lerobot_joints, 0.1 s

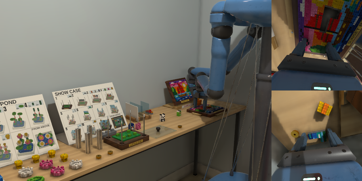R joints 7 33 53 0 -87 -1, 622 -281 25, 0 0 -100, 10 99 0, 71. L joints -40 2 102 0 -104 131, 360 -22 39, 0 0 -100, -100 0 0, 68. Torso joints 661. Base. Camera -801 1725 603, 71 -67 -21, -69 -72 0
{"right_j1.pos": 7.0, "right_j2.pos": 33.5, "right_j3.pos": 53.5, "right_j4.pos": 0.3, "right_j5.pos": -87.1, "right_j6.pos": -1.2, "right_grip.pos": 75, "left_j1.pos": -40.3, "left_j2.pos": 2.0, "left_j3.pos": 101.6, "left_j4.pos": -0.1, "left_j5.pos": -103.5, "left_j6.pos": 130.5, "left_grip.pos": 72, "t1.pos": 661.0, "forward.pos": 0.0, "left.pos": 0.0, "turn_left.pos": 0.0}

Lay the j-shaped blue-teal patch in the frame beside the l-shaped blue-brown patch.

{"right_j1.pos": 7.0, "right_j2.pos": 33.5, "right_j3.pos": 53.5, "right_j4.pos": 0.3, "right_j5.pos": -87.1, "right_j6.pos": -1.2, "right_grip.pos": 58, "left_j1.pos": -40.3, "left_j2.pos": 2.0, "left_j3.pos": 101.6, "left_j4.pos": -0.1, "left_j5.pos": -103.5, "left_j6.pos": 130.5, "left_grip.pos": 78, "t1.pos": 661.0, "forward.pos": 0.0, "left.pos": -0.1, "turn_left.pos": 0.0}
